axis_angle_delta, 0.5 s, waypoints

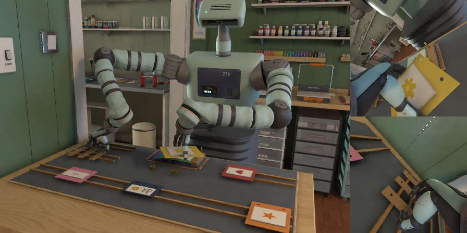R 427 -402 812, 0 -3 -100, 1 -100 3, 21, tips 13 16 90, 14 63 92, 5 37 62. L 426 -43 869, 3 -9 -100, 81 58 -3, 81, tips 13 22 97, 18 -99 98, 4 -99 100. Base. Camera 1408 341 1267, -89 -37 -24, -39 92 2

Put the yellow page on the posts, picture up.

right position: 0.0 0.0 0.0; gripper: 2.1; thumb: 0.0 0.0 0.0; index: 0.0 0.0 0.0; middle: 0.0 0.0 0.1
left position: -5.3 -2.2 0.0; rotation: 0.01 0.00 -1.00 16.2; thumb: 0.0 -0.3 0.1; index: 0.0 0.3 0.2; middle: 0.0 0.2 0.1
base: 0.0 0.0 0.0
